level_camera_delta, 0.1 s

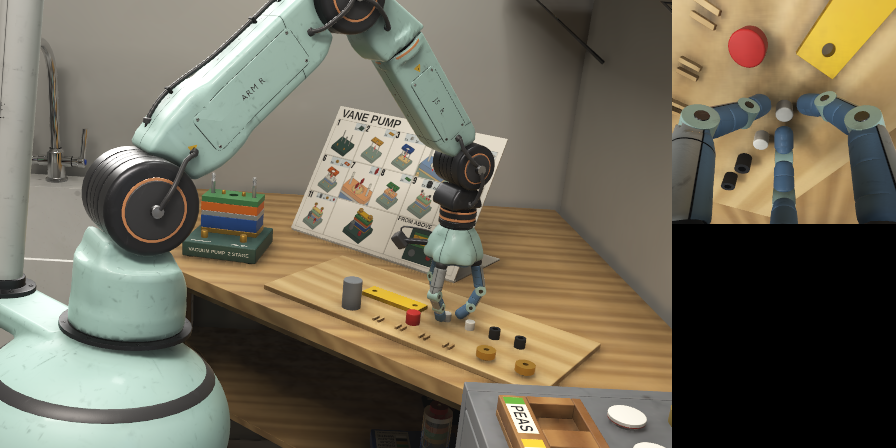R 223 527 1212, 1 100 0, 59 -1 81, 27, tips 0 -21 147, 19 11 147, -19 11 146. Base. Camera 558, 2 31 95, 100 -7 0

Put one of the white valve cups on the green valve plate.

R500505500500500500499t500500500i500500500m500500500 B500500500
